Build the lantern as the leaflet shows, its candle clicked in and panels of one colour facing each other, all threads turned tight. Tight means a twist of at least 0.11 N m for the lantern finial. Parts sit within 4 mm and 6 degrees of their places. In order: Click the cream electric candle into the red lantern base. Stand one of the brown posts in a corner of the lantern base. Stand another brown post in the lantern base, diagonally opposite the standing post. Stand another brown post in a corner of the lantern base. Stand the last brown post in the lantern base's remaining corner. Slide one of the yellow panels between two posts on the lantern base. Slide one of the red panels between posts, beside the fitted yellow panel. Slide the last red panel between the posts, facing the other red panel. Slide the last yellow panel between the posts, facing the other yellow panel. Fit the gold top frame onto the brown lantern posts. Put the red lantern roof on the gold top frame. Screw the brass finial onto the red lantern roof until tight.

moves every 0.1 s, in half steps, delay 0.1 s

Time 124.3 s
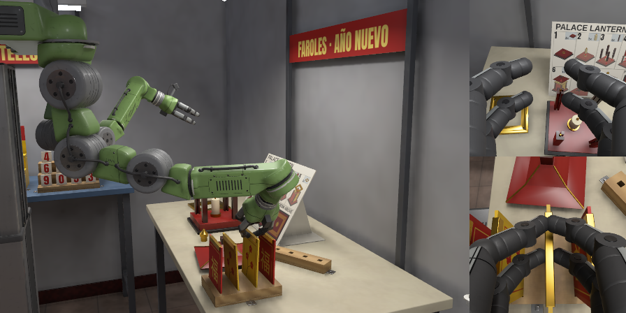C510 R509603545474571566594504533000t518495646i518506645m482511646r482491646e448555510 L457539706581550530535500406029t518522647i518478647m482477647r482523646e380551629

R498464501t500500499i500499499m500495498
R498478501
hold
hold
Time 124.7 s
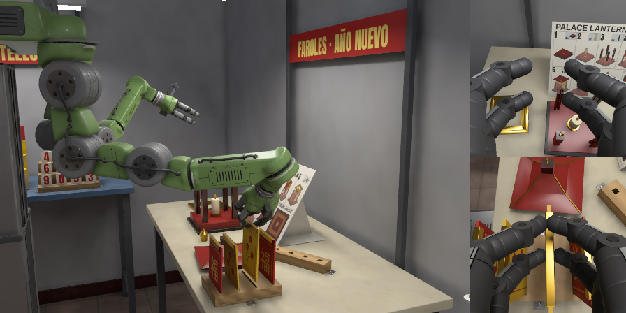C510 R509597545475571566594504533000t518493645i518507645m482512646r482491647e448551510 L457539706581550530535500406029t518522647i518478647m482477647r482523646e380551629

Ri500498499
Rt500502500
hold
Ri500497499
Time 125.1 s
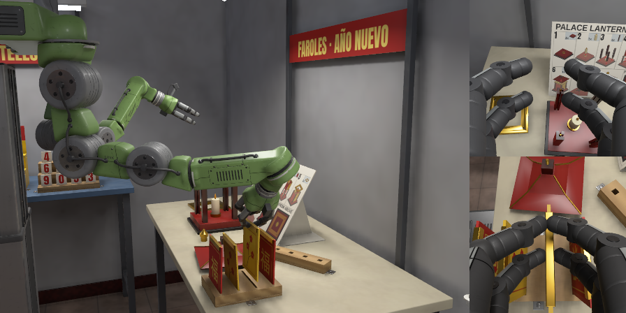C510 R509597545474571566594504533000t518493645i518507645m482512646r482491647e448551510 L457539706581550530535500406029t518522647i518478647m482477647r482523646e380551629

hold
Rt500502499
hold
hold
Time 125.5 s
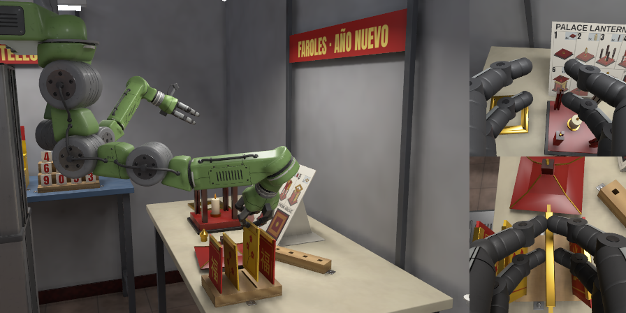C510 R509597545474571566594504533000t518493646i518507645m482512646r482491647e448551510 L457539706581550530535500406029t518522647i518478647m482477647r482523646e380551629

Ri500497499
hold
hold
hold
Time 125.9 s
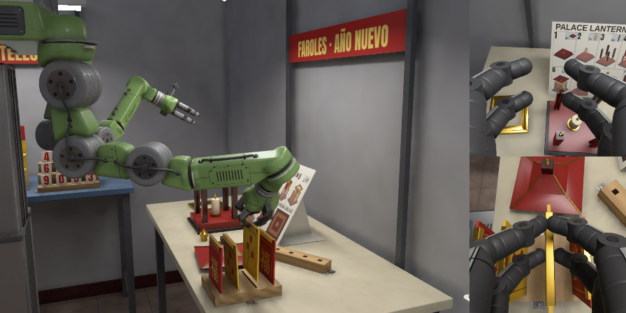C510 R509597545474571566594504533000t518494646i518507645m482512646r482491647e448551510 L457539706581550530535500406029t518522647i518478647m482477647r482523646e380551629

hold
R495480509
R490460522
R482450546
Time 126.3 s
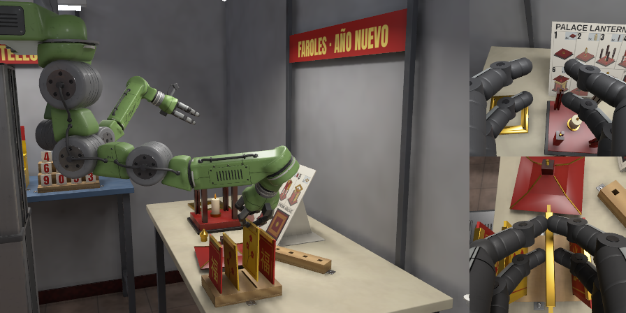C510 R509596546474571566594504533000t518494646i518507645m482512646r482491647e448550510 L457539706581550530535500406029t518522647i518478647m482477647r482523646e380551629

R476450566
R471450580e478498528
R469454585
R469458589502500499500
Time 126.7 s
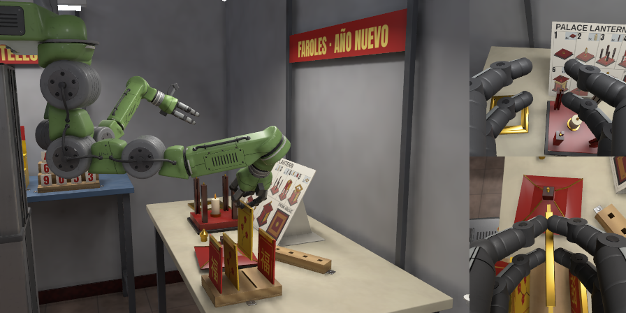C510 R505585558475571566594504533000t518494646i518507645m482512646r482491647e444548515 L457539706581550530535500406029t518522647i518478647m482477647r482523646e380552629

R470460591
R469462589502500499500
R466460589
R466460589
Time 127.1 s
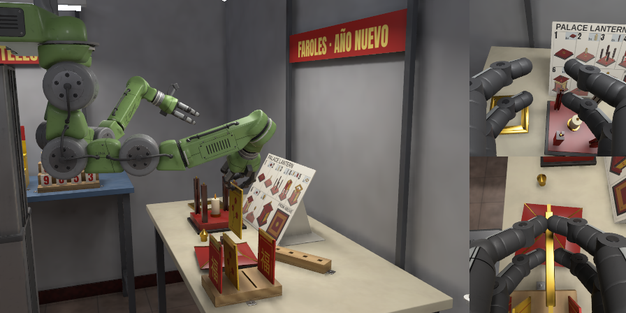C510 R498577578475571566595503533000t518494646i518507645m482512646r482491647e440547521 L457539706581550530535500406029t518522647i518478647m482477647r482523646e380552629

R468462588
R469462589502500499500
R469462589e501498535 Le501498502
R469464589
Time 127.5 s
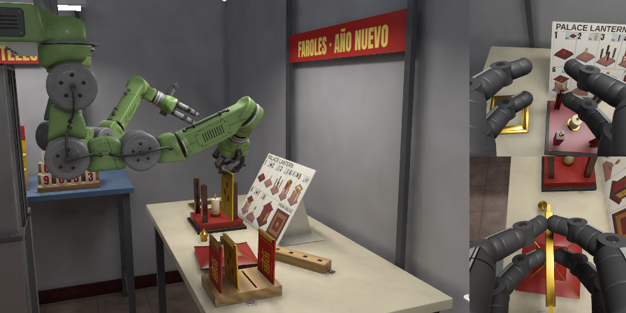C510 R492569598475571566594503533000t518494646i518507645m482512646r482491647e438545528 L457539706581550530535500406029t518522647i518478647m482477647r482523646e380552629

R467466590501502497500
R467470590
R467472590
R468476592502500499500
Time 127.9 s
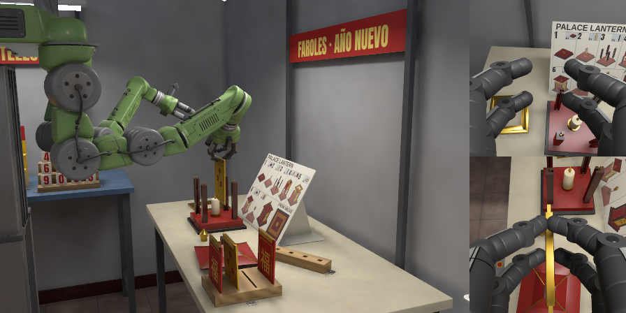C510 R485562618476571566595502532000t518494646i518507645m482512646r482491647e439543536 L457539706581550530535500406029t518522647i518478647m482477647r482523646e380552629

R468478592
R468480592
R466480593
R466480593504502498500
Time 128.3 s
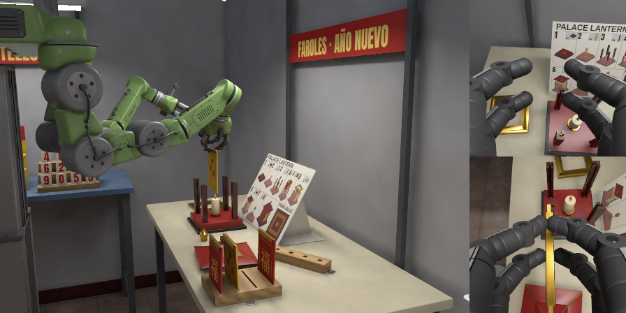C510 R478558638476571566595502532000t518494646i518507645m482512646r482491647e440539547 L457539706581550530535500406029t518522647i518478647m482477647r482523646e380552629

R468480592503502496500
R468482592
R468482592
R469486589
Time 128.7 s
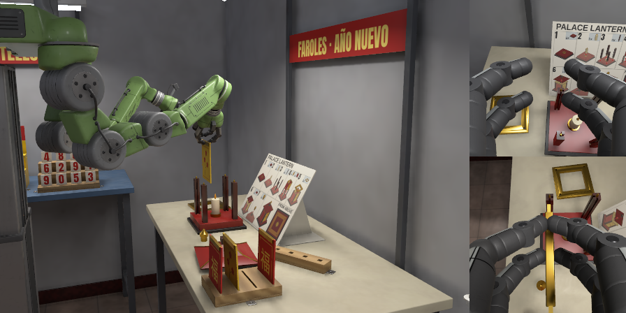C510 R471554659477571566595500532000t518494646i518507645m482512646r482491647e440534560 L457539706581550530535500406029t518522647i518478647m482477647r482523646e380552629

R471490584
R476500571
R480510556
R486520537
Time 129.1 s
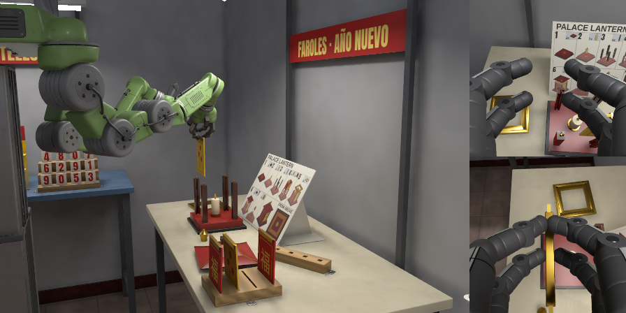C510 R465552678477571566595500532000t518494646i518507645m482512646r482491647e440526572 L457540706581550530535500406029t518522647i518478647m482477647r482523646e380552629

R493526519
R497518504
hold
R500498496
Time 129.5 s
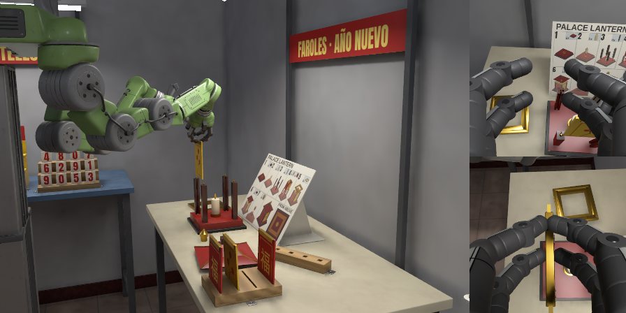C510 R463557684478571567595500532000t518494646i518507645m482512646r482491647e439526576 L457539706581550530535500406029t518522647i518478647m482477647r482523646e380552629

hold
hold
hold
hold
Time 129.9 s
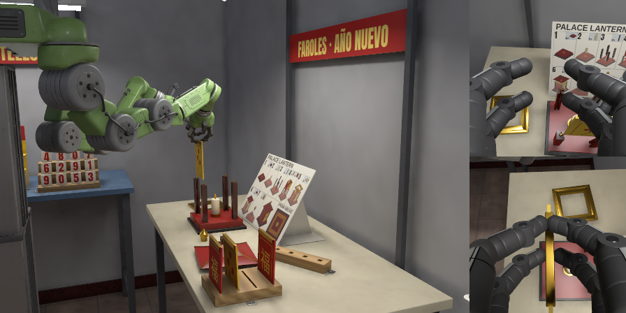C510 R463557684478571567595500532000t518494646i518507645m482512646r482491647e439526576 L457539706581550530535500406029t518522647i518478647m482477647r482523646e380552629

hold
hold
hold
hold
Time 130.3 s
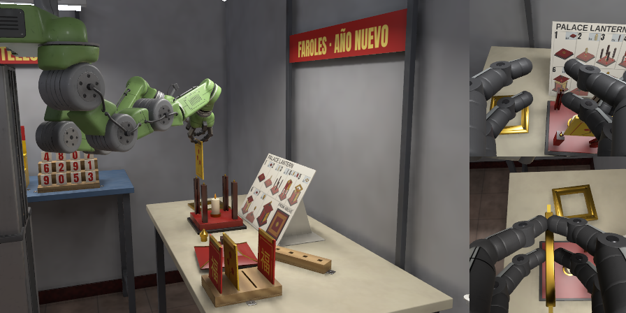C510 R463557684478571567595500532000t518494646i518507645m482512646r482491647e439526576 L457539706581550530535500406029t518522647i518478647m482477647r482523646e380552629

hold
R498504496
R500510496
R500514496
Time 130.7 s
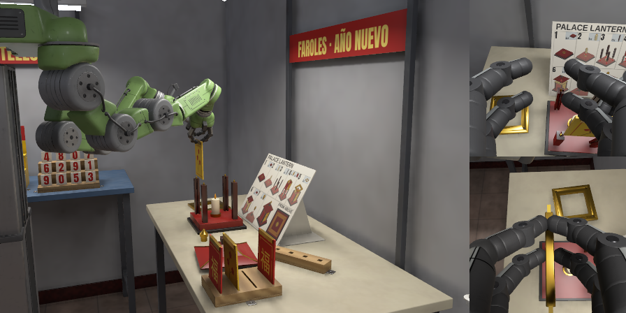C510 R463557684478571567595500532000t518494646i518507645m482512646r482491647e439526576 L457539706581550530535500406029t518522647i518478647m482477647r482523646e380552629

R499512498
R498508496
R498504496
hold
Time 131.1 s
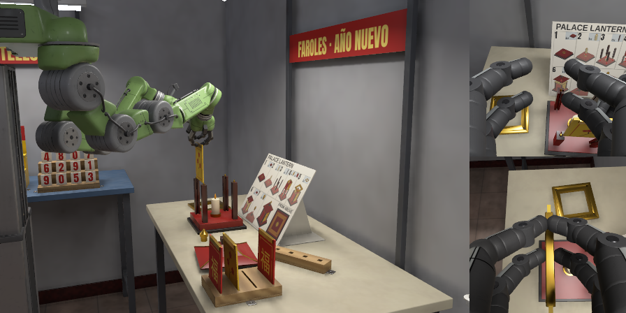C510 R463560684478571567595500532000t518494646i518507645m482512646r482491647e439528576 L457539706581550530535500406029t518522647i518478647m482477647r482523646e380552629

hold
hold
hold
hold
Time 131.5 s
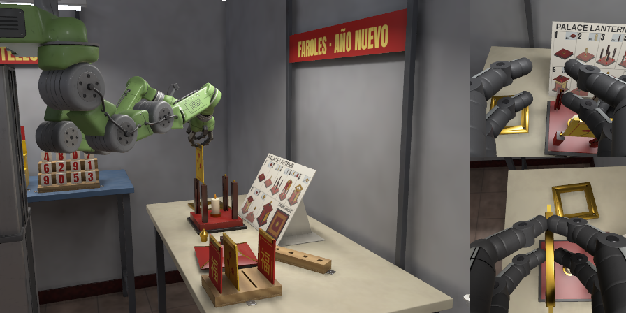C510 R463561684478571567595500532000t518494646i518507645m482512646r482491647e439528575 L457539706581550530535500406029t518522647i518478647m482477647r482523646e380552629

R497496495
hold
hold
hold
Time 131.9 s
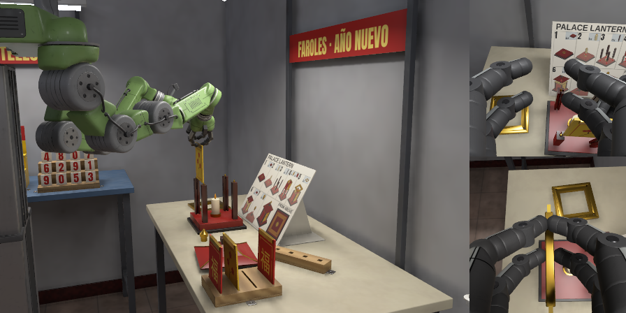C510 R463560684478571567595500532000t518494646i518507645m482512646r482491647e439528575 L457539706581550530535500406029t518522647i518478647m482477647r482523646e380552629

hold
hold
hold
R498500496
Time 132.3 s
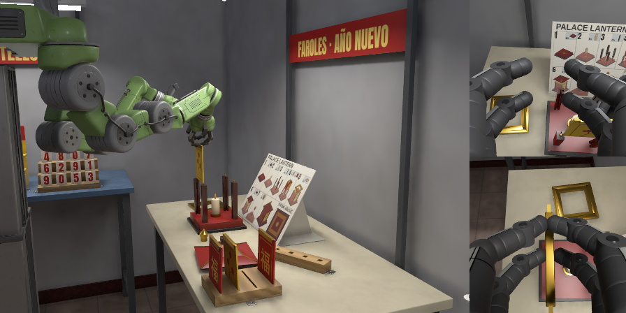C510 R463560684478571567595500532000t518494646i518507645m482512646r482491647e439528575 L457539706581550530535500406029t518522647i518478647m482477647r482523646e380552629

R498502496
R498504496
R498506496
R498508496
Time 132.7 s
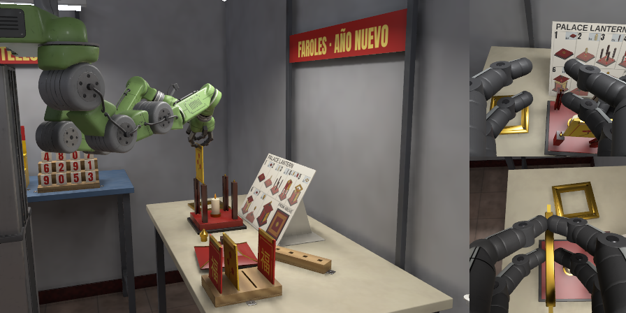C510 R463561684478571567595500532000t518494646i518507645m482512646r482491647e439529575 L457539706581550530535500406029t518522647i518478647m482477647r482523646e380552629

R498510496
R498510496
R498512496
hold
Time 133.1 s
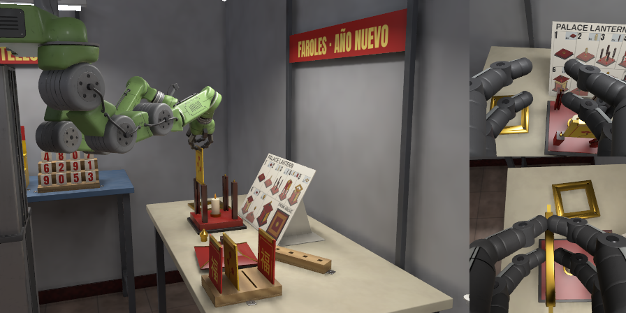C510 R463564684478571567595500532000t518494646i518507645m482512646r482491647e439530575 L457539706581550530535500406029t518522647i518478647m482477647r482523646e380552629

hold
hold
hold
R498516496
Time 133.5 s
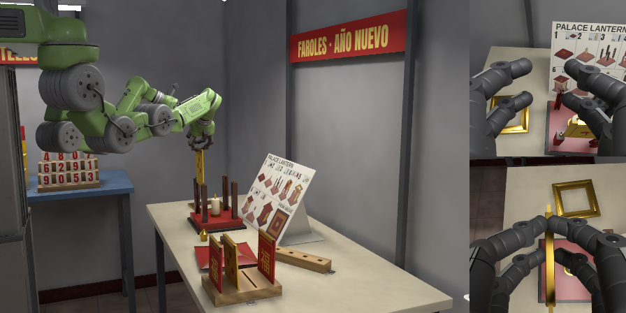C510 R463565684478571567595500532000t518494646i518507645m482512646r482491647e439530575 L457539706581550530535500406029t518522647i518478647m482477647r482523646e380552629

R498534496
R498550496
R498556496
R497566495502502499500
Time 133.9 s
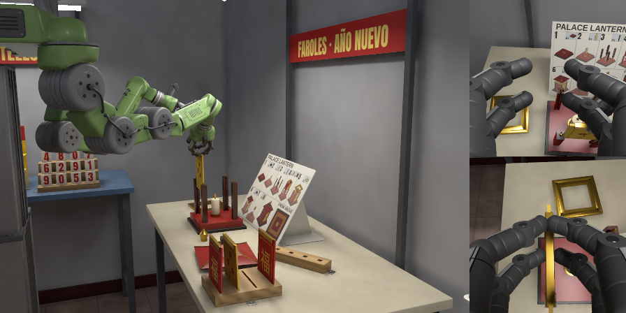C510 R463571684478571567595500532000t518494646i518507645m482512646r482491647e439533575 L457539706581550530535500406029t518522647i518478647m482477647r482523646e380552629

R498568496
R498564496
R498558496
R498552496
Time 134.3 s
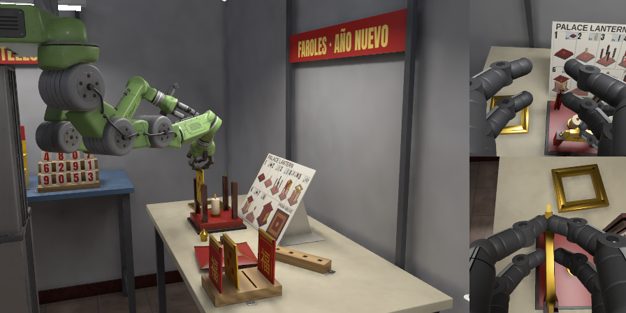C510 R463586684478571567595500531000t518494646i518507645m482512646r482491647e438539574 L457539706581550530535500406029t518522647i518478647m482477647r482523646e380552629

R498544496
R498534496
R498524496
R498518496
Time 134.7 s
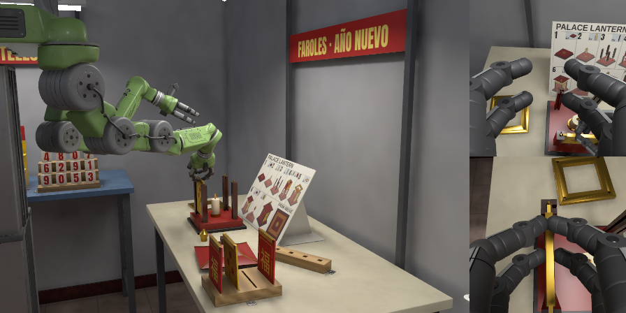C510 R463596684478571567595500531000t518494646i518507645m482512646r482491647e438542575 L457539706581550530535500406029t518522647i518478647m482477647r482523646e380552629

R498512496
R498504496
hold
R498500496
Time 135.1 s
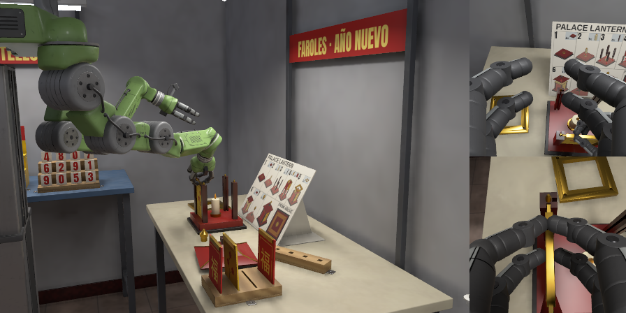C510 R463599684479570568595499531000t518494646i518507645m482512646r482491646e439543575 L457539706581550530535500406029t518522647i518478647m482477647r482523646e380552629

hold
Rr500505498
Rt500499500i500500499m500497499r500502499
Rt500494501i500506501m500501500r500496500
Rt500490501i500510501m500504500r500493500
Rm500505500r500493500
hold
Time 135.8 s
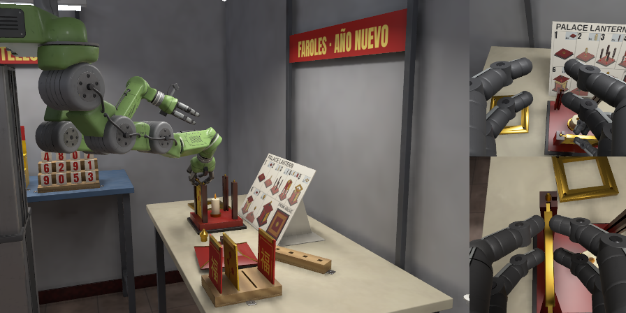C510 R463599684478571567595499531007t518488646i518511646m482513646r482488646e439543575 L457539706581550530535500406029t518522647i518478647m482477647r482523646e380552629

hold
hold
hold
hold
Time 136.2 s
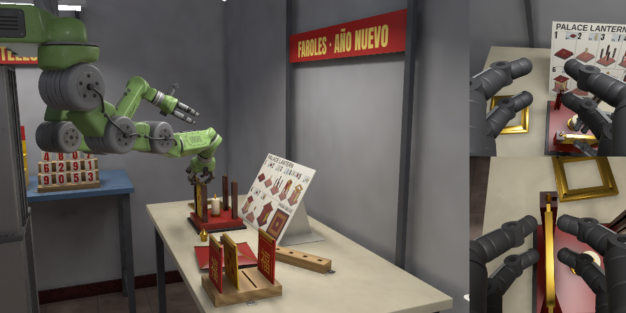C510 R463599684478571567595499531017t518483647i518517646m482517646r482483647e438543575 L457539706581550530535500406029t518522647i518478647m482477647r482523646e380552629

R501478488
R507456477e499506483
R518442458502502499500e501516469
R528442441502506499500 L501498493
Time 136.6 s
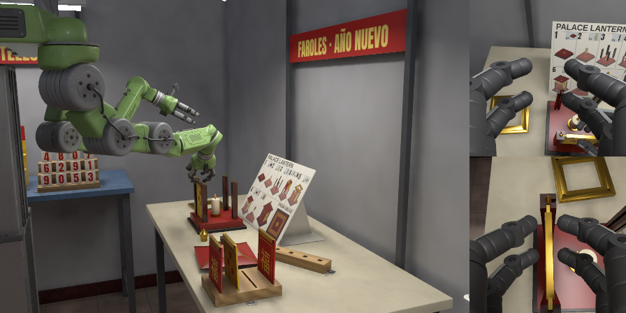C510 R464595682479571568595499531017t518483647i518517646m482517646r482483647e438544573 L457540706581550530535500406029t518522647i518478647m482477647r482523646e380552629

R537448423503514501500 L514498478501506502500e509508509
R544458414504520503500 L532498461499512503500e518516514
R550468408504522503500 L551496448497518504500e524512513
R552474408503522501500 L563496436498522505500t500497500i500503500m500503500r500498500e528502509
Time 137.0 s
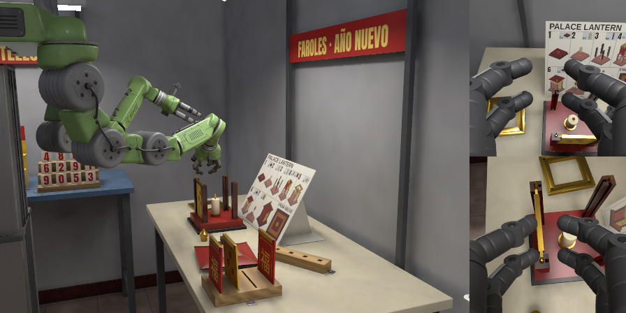C510 R472584667485569571598499522017t518483647i518517646m482517646r482483647e437550560 L460540702582551526531500405029t518522647i518478647m482477647r482523646e381553630

R552478408503522501500 L568498429499524507500t500495500i500505500m500505500r500496500
R550478408503524501500 L570498423499524507500t500495500i500505500r500496500
R549478407504524500500 L567500420498526505500t500499500i500501500m500501500r500499500
R551478406504522500500 L562502416498526505500t500493498i500509497m500509497r500491497
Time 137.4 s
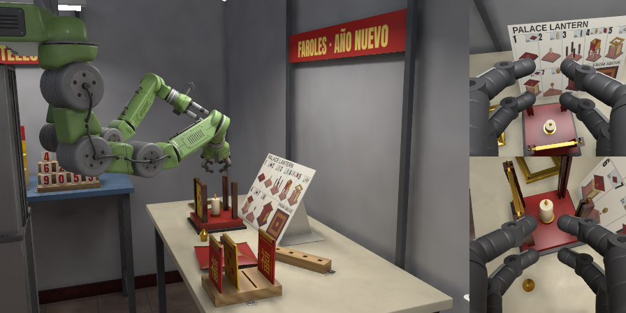C510 R483579649497567574600499505017t518483647i518517646m482517646r482483647e434555547 L475540688582555512515500401021t518518647i518481647m482481647r482520646e387552631

R552478408504522500500 L556508412499526507500t500499500i500501500m500502500r500498500
R550478408503524501500 L550514408499526507500t500494498i500508497m500508497r500493498
R550478408503524501500 L542518405501526506500t500503501i500497502m500497502r500502502
R552478408504524500500 L534524403501526506500i500497501m500497501
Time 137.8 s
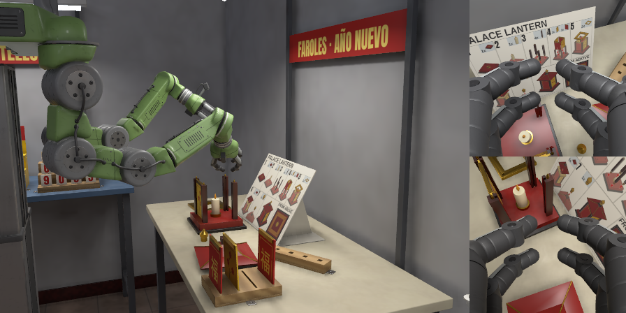C510 R495574629510565575599499488017t518483647i518517646m482517646r482483647e431558536 L488542669580559496496499400013t518514646i518486645m482486645r482515645e393550629

R550478408504522498500 L525528402501526506500
R547476407504522498500 L521530402499526507500
R545476406504524498500 L516530402499526507500e508512479
R542476405504524498500 L515532400501526506500
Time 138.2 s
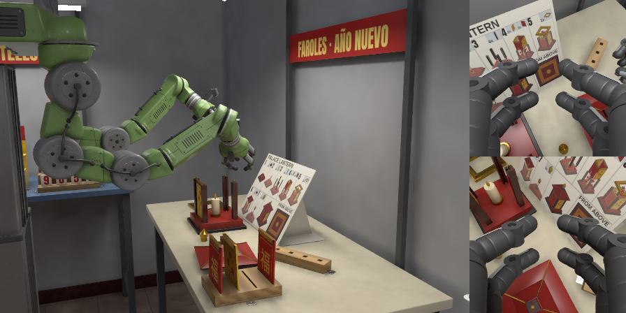C510 R506570610523563575596500471017t518483647i518517646m482517646r482483647e429559528 L494548648575564482477499403018t518517647i518483646m482483646r482517647e394551623

R539476404504524498500 L515532400501526506500
R535474404502524499500 L516532402501526506500
R528474403502522499500 L516532402503526505500
R524472400503522496500 L516532402503526505500
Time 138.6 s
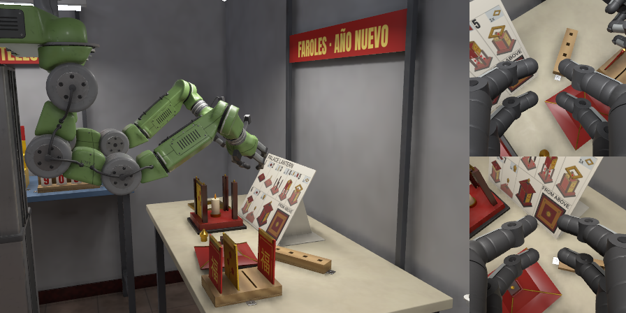C510 R515565589536560571589500455017t518483647i518517646m482517646r482483647e426559521 L498555627567567469459498409018t518517647i518483647m482483646r482517647e396553619

R522474399503524496500 L516532402503526505500
R518472401504524498500 L514532403503526505500
R515472400504524498500 L514532401503526505500
R515472400501524497500 L512532402503526505500
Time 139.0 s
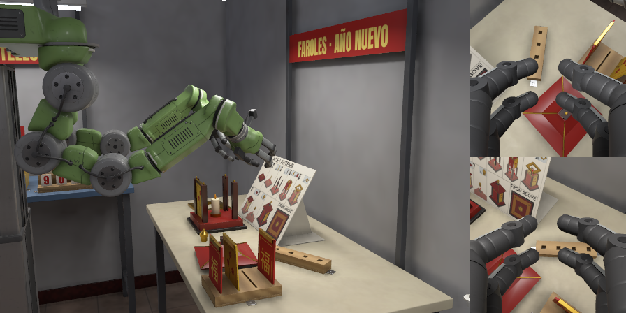C510 R521559568549558566580500440017t518483647i518517646m482517646r482483647e423558516 L502562605557571459443498418018t518517647i518483647m482483646r482517647e400554614

R515472400501524497500 L505532403503524505500
R516472402501522497500 L498532402504524505500
R515472400503522496500 L491530400504526505500
R515472400503524496500 L483532402504526505500
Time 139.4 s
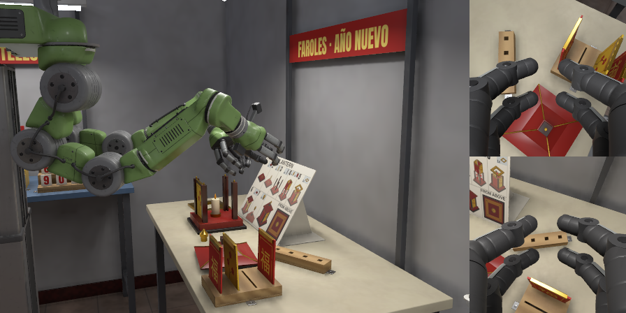C510 R525553546560556557569500428017t518483647i518517646m482517646r482483647e421557513 L503570584545575451429498430018t518517647i518483647m482483646r482517647e404554609

R515472400501524497500 L473530404504526505500
R514470403501524497500 L465530406504526505500
R514472403503524496500 L461528408504526503500
R514472403502524495500 L458528409504524503500
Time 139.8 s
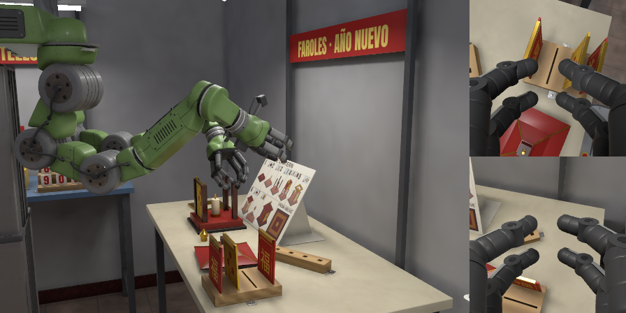C510 R529547524570553547556500417017t518483647i518517646m482517646r482483647e422555509 L498577563533578447417497445018t518517647i518483647m482483646r482517647e405554603

R515472405500524496500 L459532413506524504500
R514472412501522497500 L463534420506524504500
R511476424501518497500 L469534433504520503500
R509482439499516498500 L475536446501516502500
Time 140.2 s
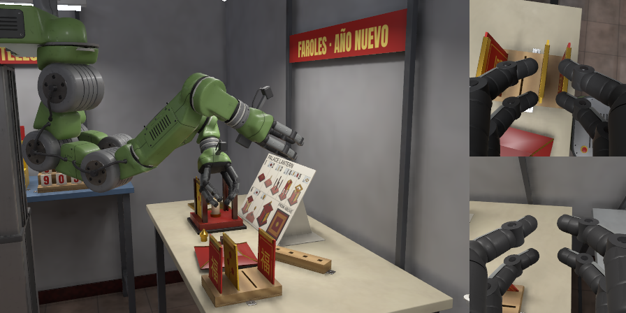C510 R533541503578551536541501409017t518483647i518517646m482517646r482483647e425553505 L490584544521581445408497461018t518517647i518483647m482483646r482517647e405555597

R505488467499510498500 L485534463
R498494492 L492532477500502500500
L496518491
hold
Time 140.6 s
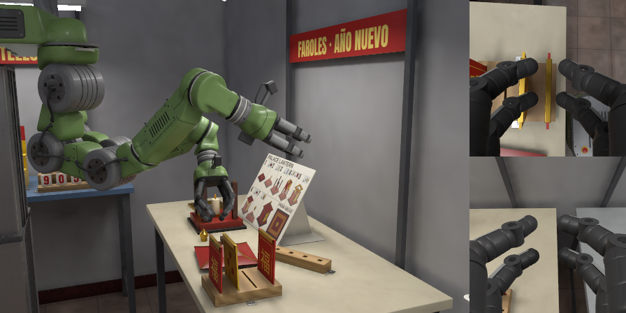C510 R535539494581550530535500406017t518483647i518517646m482517646r482483647e427551503 L487592534516582445406496467018t518517647i518483647m482483646r482517647e405557594

L496498502
hold
hold
hold
R497498504
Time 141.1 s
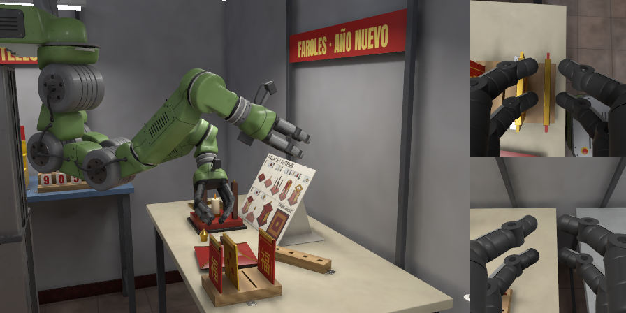C510 R535539494581550530535500406017t518483647i518517646m482517646r482483647e426552503 L487593534516582445406496467018t518517647i518483647m482483646r482517647e405558594

R496498506 L495498504
hold
hold
hold
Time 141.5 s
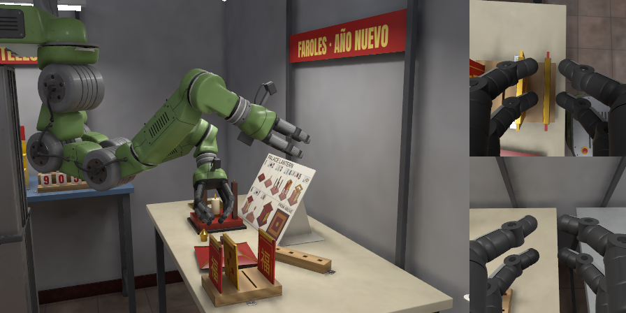C510 R535539495581550530535500406017t518483647i518517646m482517646r482483647e426552503 L486593534516582445406496467018t518517647i518483647m482483646r482517647e405558594

L499520498
L499542494500502500500
L498552492
L500548491
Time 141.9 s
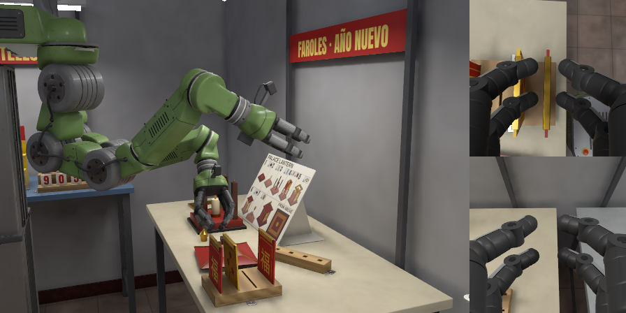C510 R535539495581550530535500406017t518483647i518517646m482517646r482483647e426552503 L487598533515582445405496468018t518517647i518483647m482483646r482517647e405559594

L500540491
L499530494
L496516497
L497504499
